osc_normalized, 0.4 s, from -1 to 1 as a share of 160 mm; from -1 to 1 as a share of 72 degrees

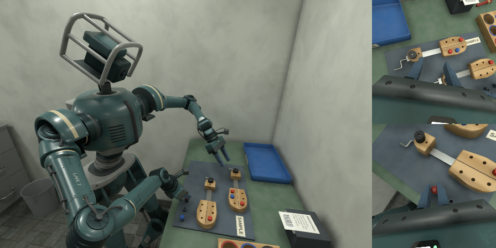R 353 72 51, 29 55 -78, 88 -47 -1, 17. L 460 281 137, 60 -10 -79, -18 -98 -1, 50. Base. Camera 645 -484 678, -43 81 -40, 88 47 0

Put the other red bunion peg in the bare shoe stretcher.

[0.298, -0.026, 0.249, 0.001, -0.001, -0.124, 1.00, 0.000, 0.000, 0.000, 0.000, 0.000, 0.000, 0.09, 0.000, 0.000, 0.000]
